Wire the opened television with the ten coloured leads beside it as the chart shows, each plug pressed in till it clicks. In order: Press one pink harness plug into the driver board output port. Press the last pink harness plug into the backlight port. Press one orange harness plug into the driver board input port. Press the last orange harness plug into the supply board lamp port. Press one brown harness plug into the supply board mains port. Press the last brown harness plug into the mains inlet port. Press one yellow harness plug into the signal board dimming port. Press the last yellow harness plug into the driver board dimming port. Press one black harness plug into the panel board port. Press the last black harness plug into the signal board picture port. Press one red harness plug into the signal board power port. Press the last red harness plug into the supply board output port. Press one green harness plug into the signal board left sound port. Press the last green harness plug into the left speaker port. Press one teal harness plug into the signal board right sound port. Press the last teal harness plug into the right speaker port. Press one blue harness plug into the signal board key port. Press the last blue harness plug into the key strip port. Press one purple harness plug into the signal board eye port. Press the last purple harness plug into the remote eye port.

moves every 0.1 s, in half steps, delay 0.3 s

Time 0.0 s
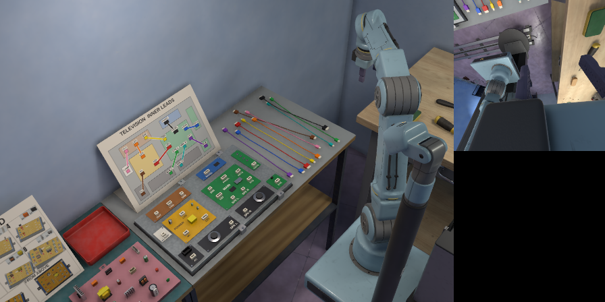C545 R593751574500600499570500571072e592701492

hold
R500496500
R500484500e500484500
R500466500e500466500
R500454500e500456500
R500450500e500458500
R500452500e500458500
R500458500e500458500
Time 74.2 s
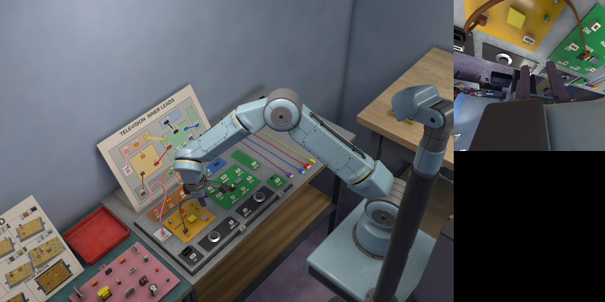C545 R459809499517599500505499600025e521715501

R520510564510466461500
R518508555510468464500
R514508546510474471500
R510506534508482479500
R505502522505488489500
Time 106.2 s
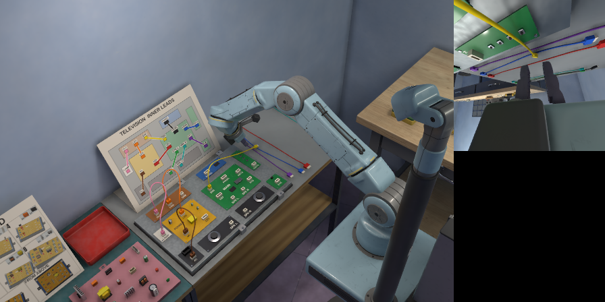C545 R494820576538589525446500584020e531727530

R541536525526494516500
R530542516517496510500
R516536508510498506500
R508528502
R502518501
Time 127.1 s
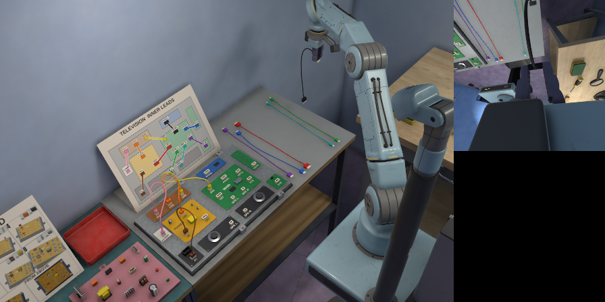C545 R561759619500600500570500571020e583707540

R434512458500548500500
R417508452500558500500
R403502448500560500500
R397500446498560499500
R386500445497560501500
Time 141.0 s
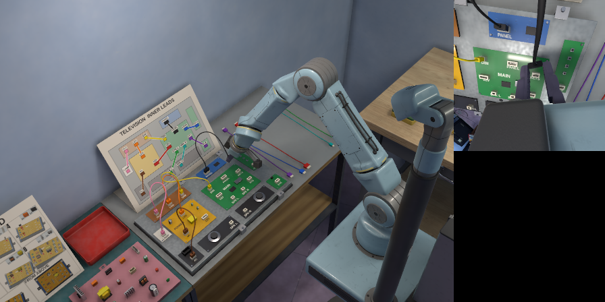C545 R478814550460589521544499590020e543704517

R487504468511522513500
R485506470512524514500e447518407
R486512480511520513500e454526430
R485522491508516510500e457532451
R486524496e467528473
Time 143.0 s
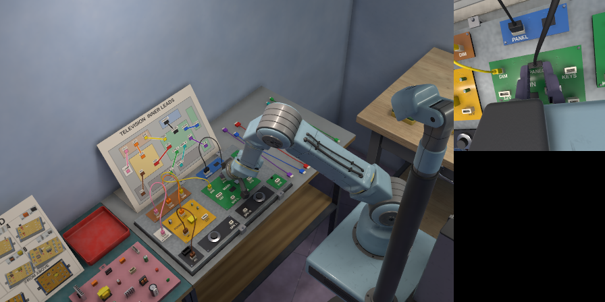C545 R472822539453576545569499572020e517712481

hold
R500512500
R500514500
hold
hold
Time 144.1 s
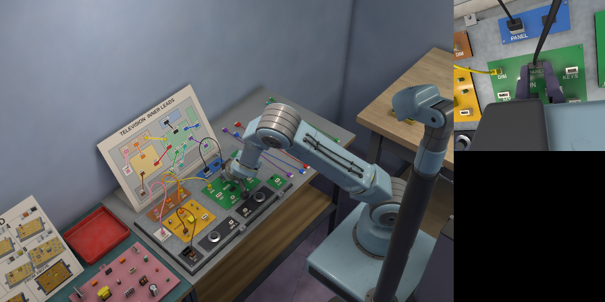C545 R471823539456578544569499572020e517712483

hold
hold
R499512502
R499510502
hold
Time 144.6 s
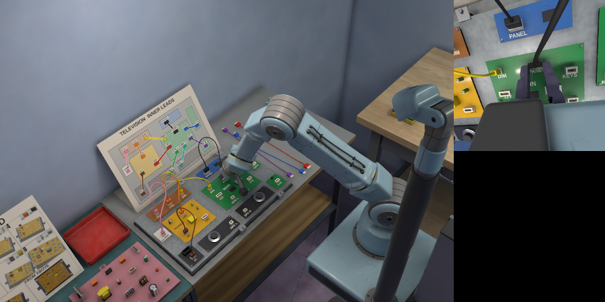C545 R471823539462585538569499572020e519710488

hold
R500512500502500504500
R501514498508500510500
R501514498510500511500
R503514499508500510500
R503514499510500511500
R503512499510500511500
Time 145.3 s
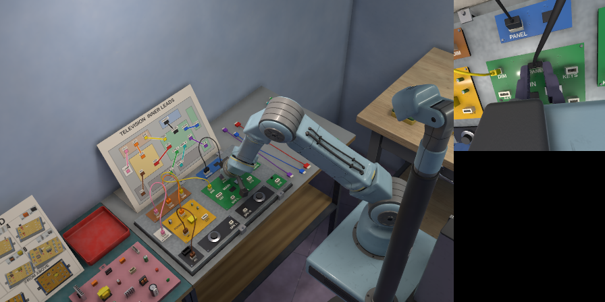C545 R471823539459582541569499572020e518711485

R503510499510500511500
R503510499510500511500
hold
hold
hold
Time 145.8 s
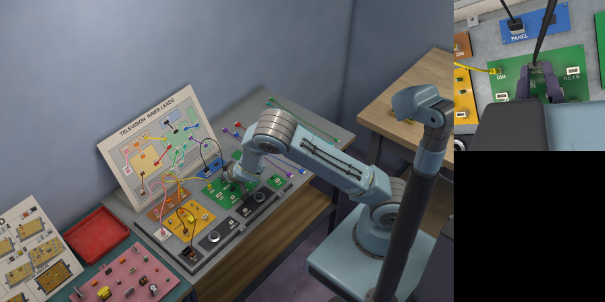C545 R472824539450571549569499572020e514715479

R500506500e496504495
hold
hold
R500500500500500500500
hold
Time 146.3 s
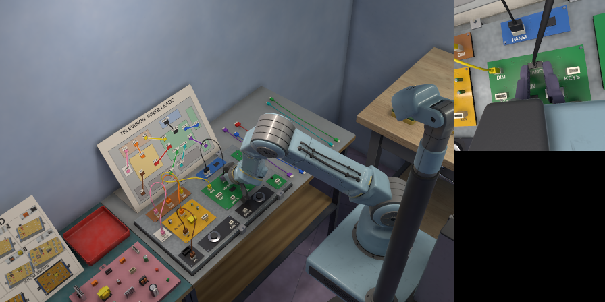C545 R472824539448569551569499572020e512716477

hold
hold
R500500500500500500510
hold
hold
hold
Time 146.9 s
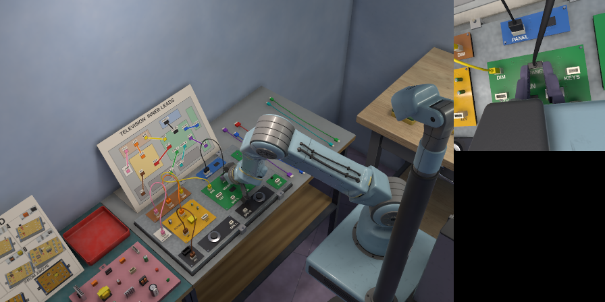C545 R472824539448569551569499572020e512716476

hold
R502498497
R507494493498500499500
R516476482494500494500
R527456472488500488500
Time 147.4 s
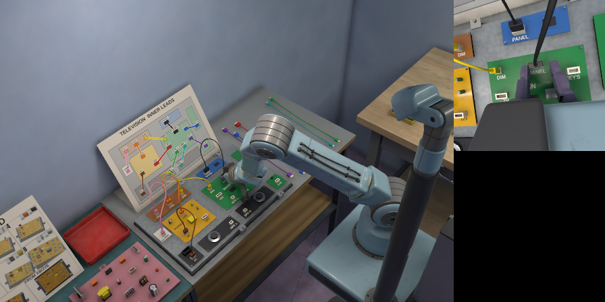C545 R472824539448569551569499572030e512716476

R541446471481500481500
R552448480473500474500
R554466496473500472500
R550486510474500473500
R546498516476500474500
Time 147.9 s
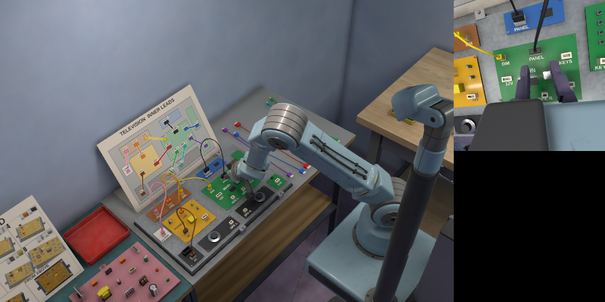C545 R477815533454577545569499572030e522705476

R550502521474500473500
R555504524471500471500e546498582
R559506529468500469500
R568512530464498464500
R577516535461498460500
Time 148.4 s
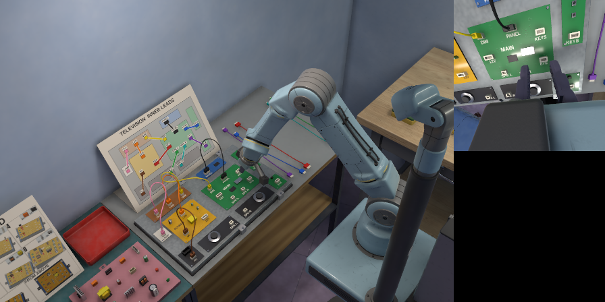C545 R492811535476594524570499572030e540695496

R581522536459500459500
R581526536458500458500
R582532538458500458500
R584536539458500458500
R583536537459500459500
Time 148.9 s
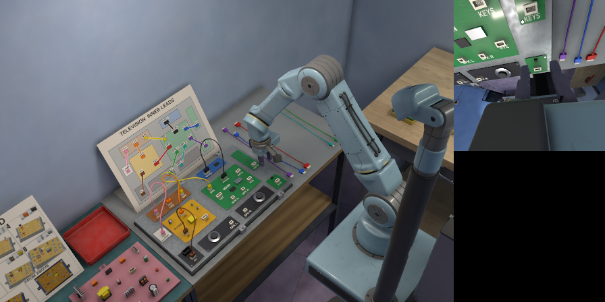C545 R511814544510599492569499572030e547700516

R579534536461500460500
R566528531468500464500
R554522523476500471500
R537514516482500480500
R524510510487500487500
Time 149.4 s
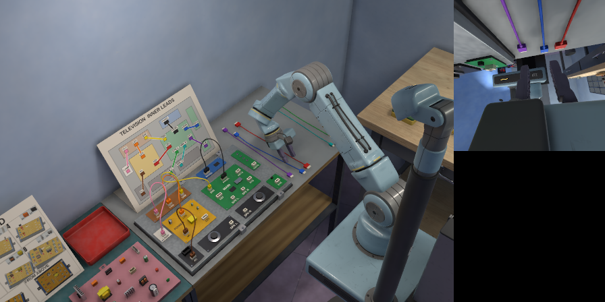C545 R533823554545578456569501572030e543721535

R511504505
hold
hold
hold
R505504496
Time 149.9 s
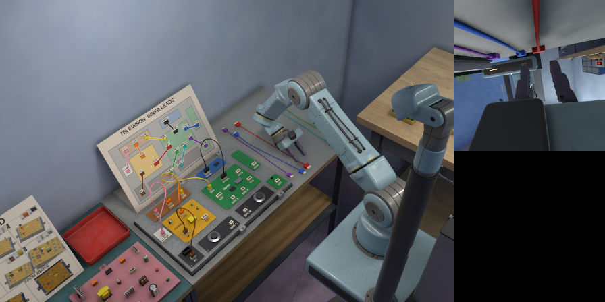C545 R542826558556562445570500572030e542732542

R511510493498500499500
R519516488
R523522486
R516522489
R509520494499500497500
R504514498
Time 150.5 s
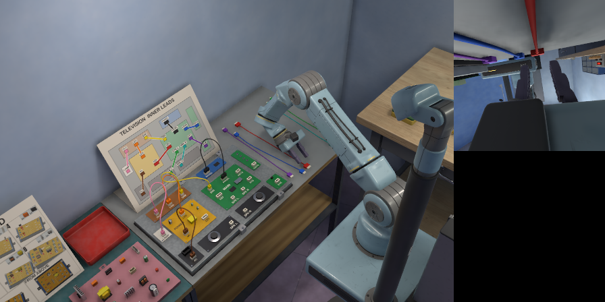C545 R545828556557561445570500572030e542732543

R500510500500500500500
hold
hold
R500500500500500500470
hold
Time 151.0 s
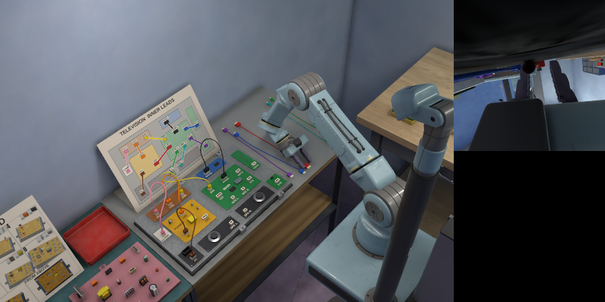C545 R547833555557560445570500572030e542735544

hold
hold
hold
hold
hold
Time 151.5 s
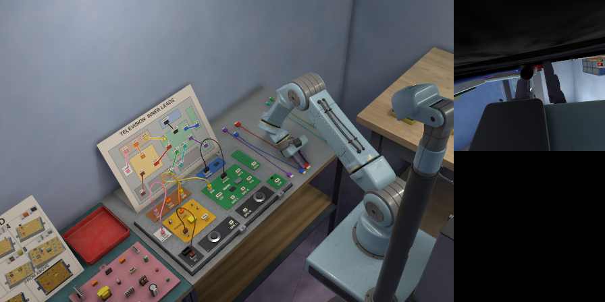C545 R547833555557560445570500572021e542735544

hold
R499482502
R497458505502500501500
R491426511506500506500
R482398517510500511500
R475380525516500517500
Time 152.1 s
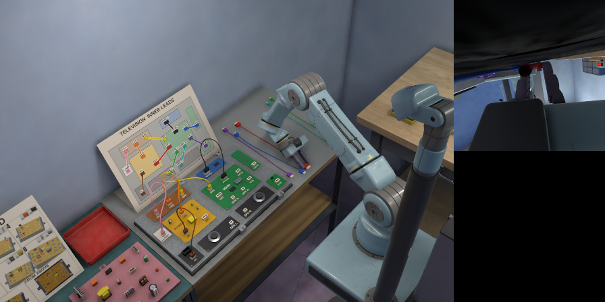C545 R547832555557560444570500572020e542734544

R471376529520500521500
R469378532521500522500
R471386532521500522500
R470404533521500522500
R470420533523500523500
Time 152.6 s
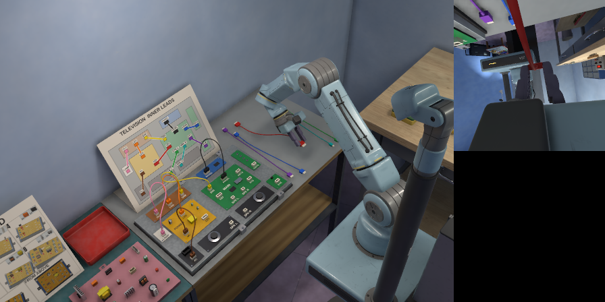C545 R542805561549573453570500572020e550713533

R472440530523500523500
R477454523523502523500
R486462515523502523500
R493464507523500523500
R499468502525500525500
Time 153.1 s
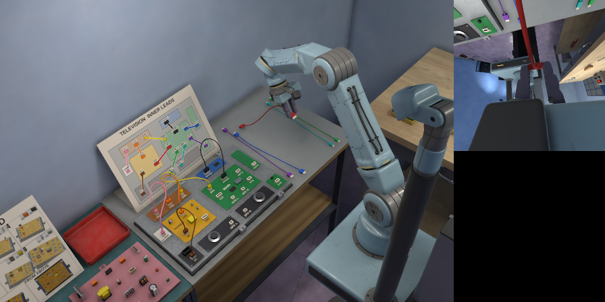C545 R534780569531590470569500572020e558699523

R498472499523502523500
R495472497520508521500
R490470494517516518500
R478464486513532510500
R462458482507546504500
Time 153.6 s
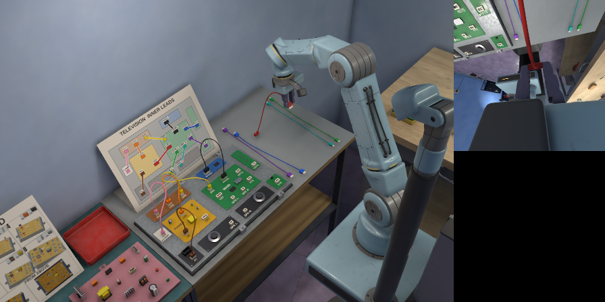C545 R532771571510599491570500571020e567689512

R448456482502556501500
R443460486499562502500
R438472490497564501500
R436486494498562499500
R433494499500562500500
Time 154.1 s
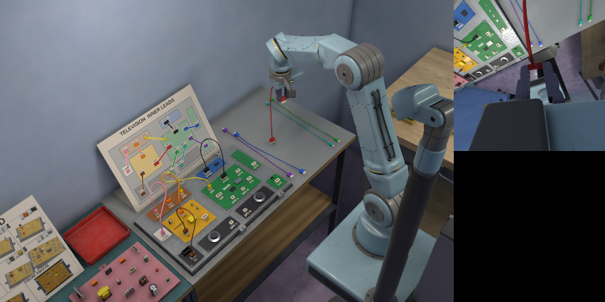C545 R524761568500600501590500544020e568685503

R432498503499562502500
R438502509499562502500
R440508515500562500500
R445524518500560500500
R452542517500550500500
